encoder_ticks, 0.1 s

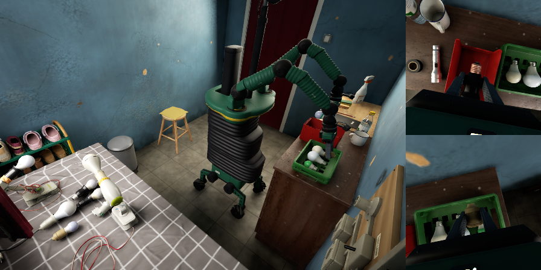R joints 5 43 15 84 -20 35 18, 654 -155 226, 34 0 -94, 1 -100 0, 36. L joints 13 31 20 95 -14 46 10, 566 181 262, 16 -1 -99, -3 -100 1, 45. Torso joints 640. Base. Camera 672 -1278 928, -52 63 -57, 75 66 4
2107,2533,2217,3009,1822,2451,2251,36,2197,2404,2275,3132,1887,2571,2166,45,640,0,0,2048

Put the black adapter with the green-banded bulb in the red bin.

2085,2582,2198,2990,1812,2415,2270,26,2191,2417,2265,3153,1877,2532,2177,35,640,0,0,2048
